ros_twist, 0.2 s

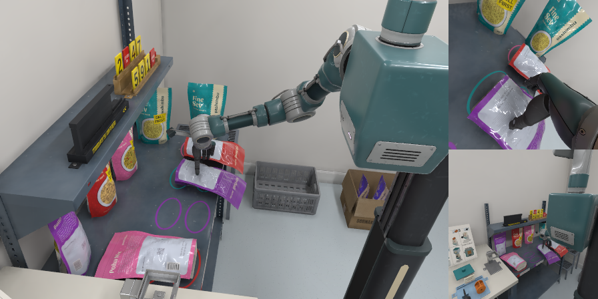R 465 -410 75, -1 6 -100, 2 -100 -6, 91, tips 15 -4 125, 21 102 126, 3 101 125, -13 101 122, -28 100 105. Base. Camera 315 654 850, 5 -83 -55, -99 -9 5

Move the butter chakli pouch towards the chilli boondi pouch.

twist: {linear: {x: -0.002, y: 0.004, z: 0.130}, angular: {x: 0.00, y: 0.00, z: 0.00}}
gripper: {position: 0.090}
thumb: {thumb_x: -0.002, thumb_y: -0.005, thumb_z: 0.001}
index: {index_x: 0.000, index_y: 0.000, index_z: 0.000}
middle: {middle_x: 0.000, middle_y: 0.000, middle_z: 0.000}
ring: {ring_x: 0.000, ring_y: 0.000, ring_z: 0.000}
little: {little_x: 0.000, little_y: 0.000, little_z: 0.000}
cmd_vel: {linear: {x: 0.000, y: 0.000}, angular: {z: 0.00}}
